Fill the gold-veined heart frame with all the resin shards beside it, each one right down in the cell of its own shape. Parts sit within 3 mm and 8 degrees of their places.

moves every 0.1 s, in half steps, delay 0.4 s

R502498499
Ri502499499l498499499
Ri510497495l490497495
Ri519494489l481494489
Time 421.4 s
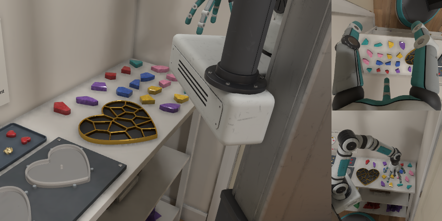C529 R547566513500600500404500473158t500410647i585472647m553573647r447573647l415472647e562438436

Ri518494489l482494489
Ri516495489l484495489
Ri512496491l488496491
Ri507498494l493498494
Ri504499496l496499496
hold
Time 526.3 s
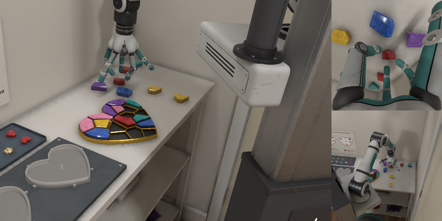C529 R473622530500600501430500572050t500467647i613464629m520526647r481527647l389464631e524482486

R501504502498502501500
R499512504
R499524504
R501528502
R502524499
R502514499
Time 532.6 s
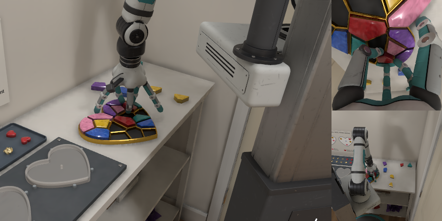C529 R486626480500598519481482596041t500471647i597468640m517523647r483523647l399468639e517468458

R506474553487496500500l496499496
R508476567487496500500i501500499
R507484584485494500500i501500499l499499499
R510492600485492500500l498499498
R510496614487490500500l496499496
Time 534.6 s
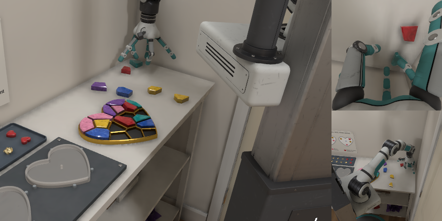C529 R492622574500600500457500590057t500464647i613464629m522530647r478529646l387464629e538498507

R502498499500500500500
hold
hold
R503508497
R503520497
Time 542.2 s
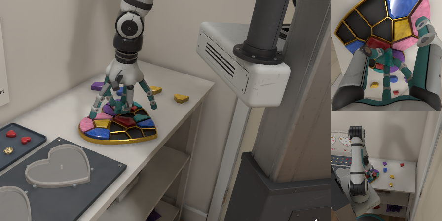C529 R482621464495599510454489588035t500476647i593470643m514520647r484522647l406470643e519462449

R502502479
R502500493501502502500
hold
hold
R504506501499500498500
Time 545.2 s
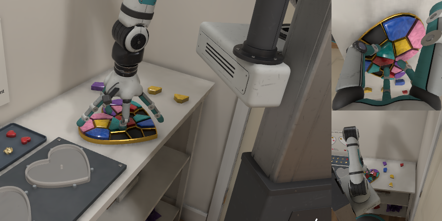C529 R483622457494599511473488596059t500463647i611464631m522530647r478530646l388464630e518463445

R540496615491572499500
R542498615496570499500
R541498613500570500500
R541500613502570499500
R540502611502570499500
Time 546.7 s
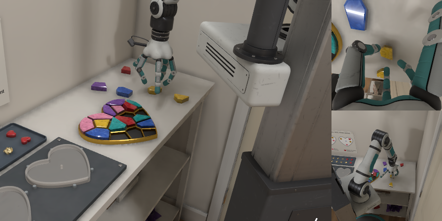C529 R505622522500600500592500540058t500463647i613464629m522530647r478530646l388463629e537468488

R468484445500506500500
R455482422500508500500
R442486401500508500500
R435494390501510502500
R431498385499510503500
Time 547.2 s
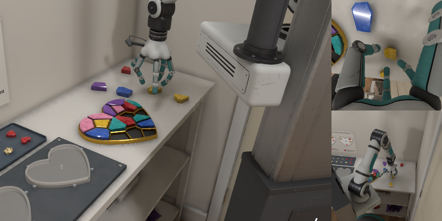C529 R501620516500600500593499538058t500463647i613464629m522530647r478530646l388463629e534466484

R434502387498510501500
R441508397498510501500
R448512412498508501500
R462508436499506503500
R479506460
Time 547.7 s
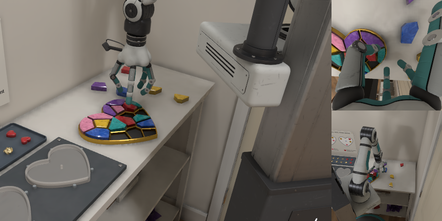C529 R484619488501600501596499530058t500463647i613464629m522530647r478530646l388463629e524465467

R493502483
R499498496500500500500
hold
R502498499
R502500499
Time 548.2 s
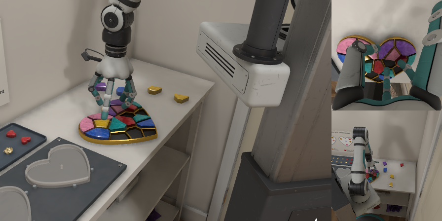C529 R475621473500600500597500525058t500463647i613464629m522530647r478530646l388463629e518467458

R502508499
R502516499498502501500
R504516499
R504512501
R507506502
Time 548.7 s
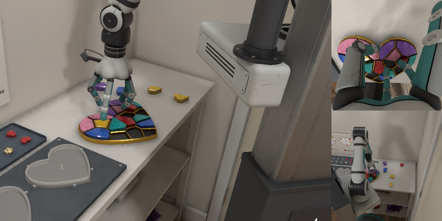C529 R475622473500600501597500525058t500463647i613464629m522530647r478530646l388463629e517468458

R507502502
R508498504
R509498503
R507498502
hold
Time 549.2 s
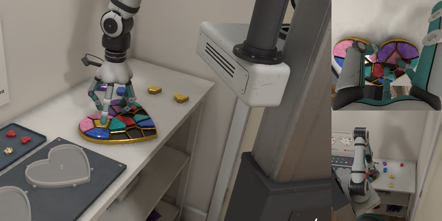C529 R475625473500600500597500524058t500463647i613464629m522530646r478530646l388463629e516470459

R497498497
R494496495
R496486495
R506476498
R528480502
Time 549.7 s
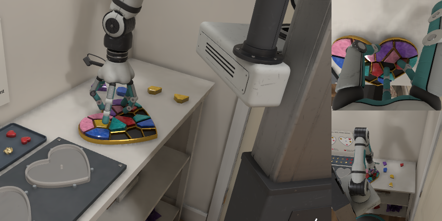C529 R476625474500600500597500524058t500463647i613464629m522530646r478530646l388463629e516470459

R547492504
R537504503
R513512500
R497512499
R493508498
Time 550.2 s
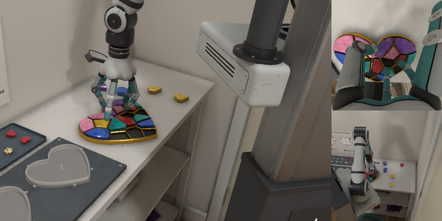C529 R480622474500600500597500524058t500463647i613464629m522530646r478530646l388463629e519466460

R493506498
R496508499
hold
R501500497
R501492497
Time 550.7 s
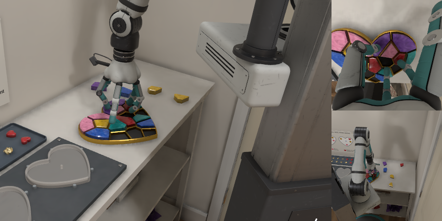C529 R480625474500600500597500524058t500463647i613464629m522530646r478530646l388463629e518468460

R502484499
R502474499
R504472499
R502482499
R502494499
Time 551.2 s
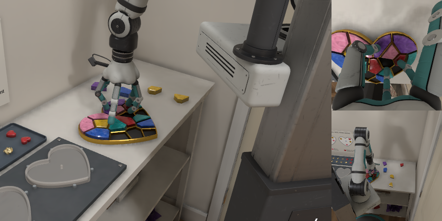C529 R480624474500600500597500524058t500463646i613464629m522530646r478530646l388463629e518468460

hold
hold
R507496510500498500500
R516494526500496500500
R530492551500494500500
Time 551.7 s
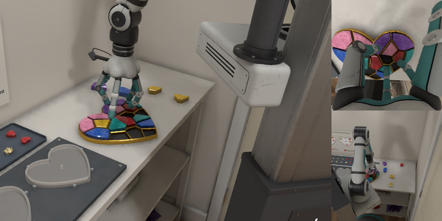C529 R480620474500600500597500524058t500463646i613464629m522530646r478530646l388463629e520465459

R541492573501492502500
R550494593501492502500
R556498606502490499500
R559500611502490499500
R559504610500490500500
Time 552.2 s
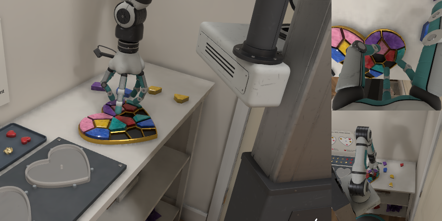C529 R485619484500600500596500529058t500463646i613464629m522530646r478530646l388463629e524464466

R555508598500490500500
R547510584502490499500
R533508559
R519504536502496499500
R511502515
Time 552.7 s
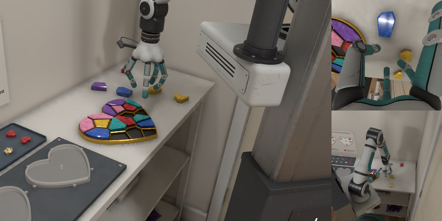C529 R500620513499600499593501537058t500463646i613464629m522530646r478530646l388463629e534466483

hold
hold
hold
R503514497t500503500m498498500r502498500
R503528497502502499500t500505500m497496500r503497500
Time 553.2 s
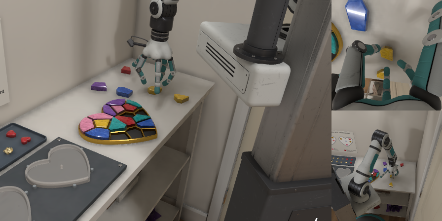C529 R504622522500600500591500541058t500463646i613464629m522530646r478530646l388463629e536469488

R503532497r503497500
R503526497t500505500m497496500r502496500
R504514499500500500500t500505500m497496500r502496500
Rt500505500m497496500r502496500
Rt500505500m497496500r503497500
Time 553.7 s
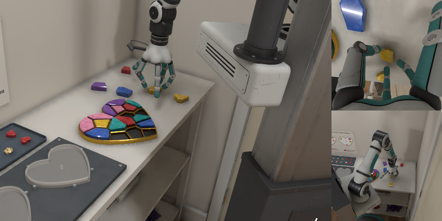C529 R505627522500600500592500540051t500467646i613464629m520527646r480528646l388463629e534472490

Rt500505500m497496500r503497500
Rt500505500m497496500r503497500
Rt500499500m500499500r501499500
Rt500503498i499500501m498497498r502498499l501501501
R502490499t500506497i494502505m497496497r503496498l505502505
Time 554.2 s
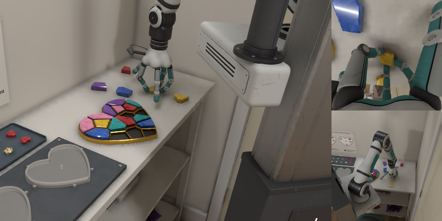C529 R505629522500600500592499540039t500474647i613464629m516522647r483523646l388463629e534474490

R501478497500498500500l506502505
R500462494500490500500i494502505l506502505
R498454486498476501500i494502505l506502505
R494462475498452501500i494502505l506502505
R491478465500432500500i494502504l506502504
R488492455500418500500i494502504r503496498l505502503
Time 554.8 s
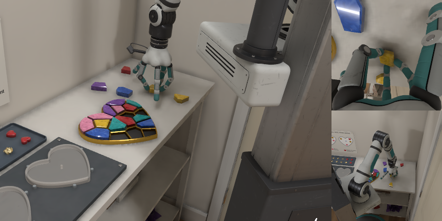C529 R505626522500600500591499541036t500475646i608465633m516521646r484522647l392465634e535470489

R485496450498410501500i495502503l503501502
R484498446498406501500i494502504l505501503
R484498448501406502500
R485498446500406500500
R485498446500406500500
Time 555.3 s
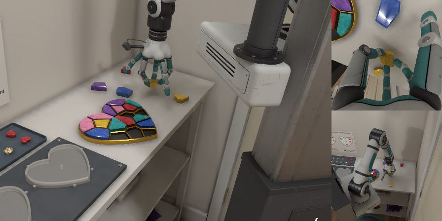C529 R502620513500600500555500584036t500475646i599468640m516522646r484522647l401468640e534465482

R486498448498406501500l502501501
R486498448498408501500
R484498448500408500500
R484498446501406502500
R484498446499406503500
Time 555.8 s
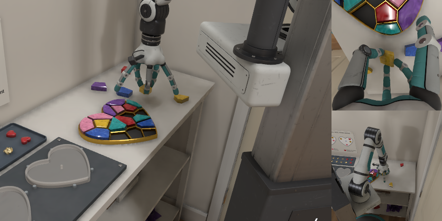C529 R497620499500600500471500596036t500475646i594470643m516521646r484522646l405469642e530463474

R486498448497408505500
R488500454498416507500
R490500459499424509500
R491502463497430509500
R494506466499438509500
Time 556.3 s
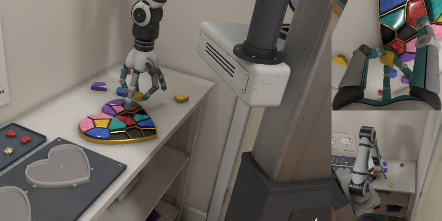C529 R493620485499600500408500539036t500475646i594470643m516521646r484522646l406469643e526462467

R493508471499444511500
R495506476499452509500
R497504482500462506500
R498504488500476506500
hold
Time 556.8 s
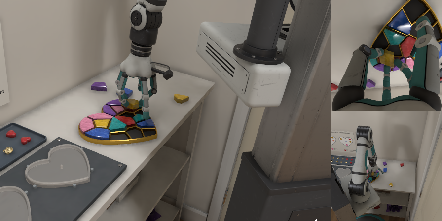C529 R490621475493600496403492475036t500475646i594470643m516521646r484522646l406469643e524462463

R502498499500498500500
hold
hold
hold
R503506497501500502500
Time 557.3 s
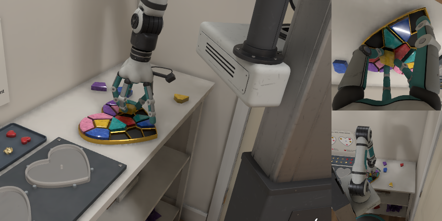C529 R488622472490599493412488453036t500475646i594470643m516521646r484522646l406469643e523463463

R503512497
R504516499
R504514499m496497499r504496498
R502508499
R502502499
